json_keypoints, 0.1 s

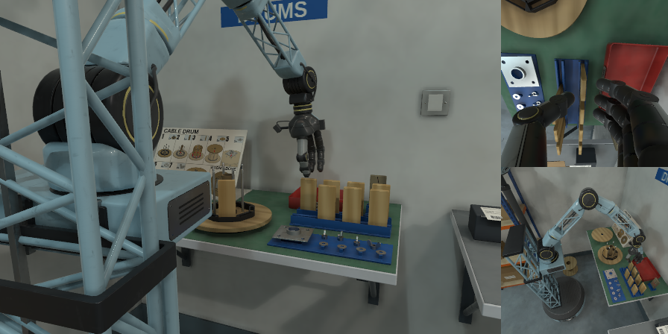R 778 -196 992, 4 -11 -99, 99 -9 5, 34, tips 0 -29 176, 30 28 178, 0 28 178, -30 28 178. Base. Camera -392 -372 1231, 93 30 -20, 30 -95 -1
{"arm": {"points": [773.3, -182.6, 1111.4, 751.6, -193.6, 990.8, 805.1, -198.7, 993.7], "thumb": [0.0, -29.5, 176.2], "index": [30.3, 28.0, 178.4], "middle": [0.0, 27.6, 178.1], "ring": [-30.3, 27.9, 177.7]}, "base": [0.0, 0.0, 0.000]}

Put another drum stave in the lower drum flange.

{"arm": {"points": [771.4, -182.6, 1093.5, 755.8, -193.6, 973.1, 799.0, -197.8, 975.7], "thumb": [0.0, -23.5, 176.2], "index": [30.3, 22.1, 178.4], "middle": [0.0, 22.6, 178.1], "ring": [-30.3, 23.8, 178.2]}, "base": [-0.1, 0.0, 0.000]}
